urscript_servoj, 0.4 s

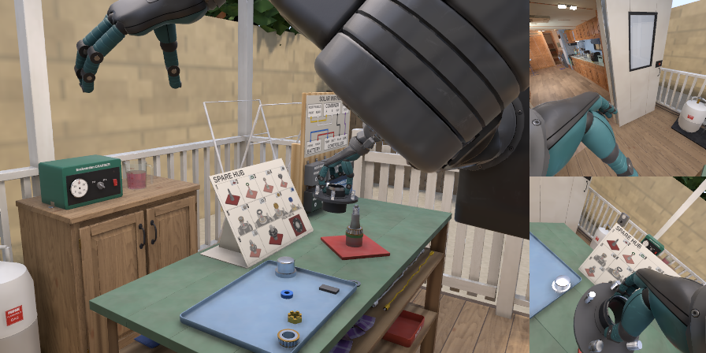R joints 70 58 -76 99 69 -53 17, 605 -253 1101, 0 0 -100, 90 43 0, 51, tips 15 13 125, 24 79 126, 6 80 125, -10 42 56. L joints 74 119 -35 133 80 -93 103, 335 521 1423, 48 -5 -88, -18 -98 -5, 96, tips 15 12 123, 21 -106 124, 4 -106 125, -13 -107 122. Torso joints 576. Base. Camera -222 785 1421, 73 -65 -21, -67 -75 2
servoj([1.2258, 1.0197, -1.3247, 1.7192, 1.2117, -0.9244, 0.3000]) # right
rq_move(118) # right
set_thumb([0.015, 0.013, 0.125]) # right
set_index([0.024, 0.079, 0.126]) # right
set_middle([0.006, 0.080, 0.125]) # right
set_ring([-0.010, 0.042, 0.056]) # right
servoj([1.2864, 2.0744, -0.6167, 2.3190, 1.3960, -1.6309, 1.8003]) # left
rq_move(0) # left
set_thumb([0.015, 0.012, 0.123]) # left
set_index([0.021, -0.106, 0.124]) # left
set_middle([0.004, -0.106, 0.125]) # left
set_ring([-0.013, -0.107, 0.122]) # left
set_torso([0.576])
set_base([0.000, 0.000, 0.0000])

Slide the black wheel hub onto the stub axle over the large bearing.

servoj([1.2292, 1.1042, -1.2916, 1.6155, 1.3634, -0.9097, 0.1003]) # right
rq_move(158) # right
set_thumb([0.017, 0.050, 0.115]) # right
set_index([0.022, 0.059, 0.121]) # right
set_middle([0.006, 0.062, 0.120]) # right
set_ring([-0.010, 0.042, 0.057]) # right
servoj([1.2849, 2.0724, -0.6171, 2.3199, 1.3939, -1.6302, 1.8038]) # left
set_base([0.000, 0.000, -0.0002])
